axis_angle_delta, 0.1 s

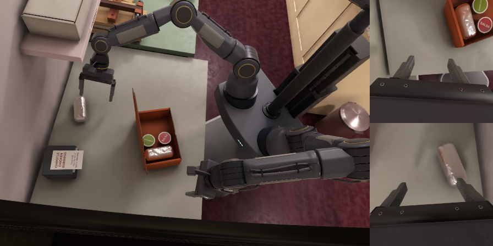R 660 -376 58, 37 38 -85, 82 -57 10, 106. L 510 125 152, 26 -23 -94, -67 -75 0, 70. Base. Camera 737 200 1027, -32 -29 -90, -86 49 15

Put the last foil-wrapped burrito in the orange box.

right position: 3.0 0.7 0.0; rotation: -0.18 -0.23 0.96 8.2
left position: 0.0 0.0 0.0; rotation: -0.86 0.48 -0.14 0.1
base: 0.0 0.0 0.0
